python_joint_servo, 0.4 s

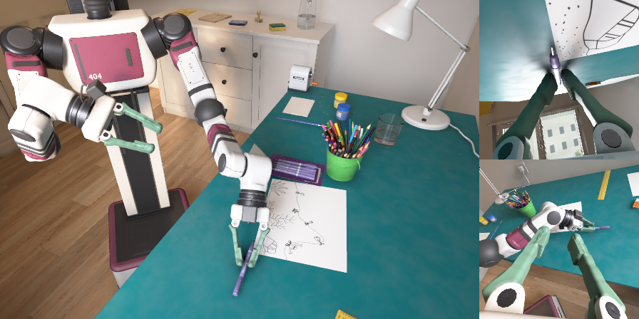R joints 51 4 87 -123 83 1, 526 67 273, 33 85 -41, 69 -51 -51, 30. L joints 50 14 45 36 -53 150, 698 214 17, 64 -34 -69, 47 88 0, 8. Torso joints 654. Camera 1113 58 632, -76 26 -60, 33 95 0
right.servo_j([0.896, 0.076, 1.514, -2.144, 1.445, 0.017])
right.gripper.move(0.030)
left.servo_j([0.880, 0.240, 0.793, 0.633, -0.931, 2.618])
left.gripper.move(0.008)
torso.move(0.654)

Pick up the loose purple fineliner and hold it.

right.servo_j([0.897, 0.076, 1.513, -2.145, 1.445, 0.016])
left.servo_j([0.865, 0.243, 0.832, 0.622, -0.954, 2.635])
left.gripper.move(0.000)
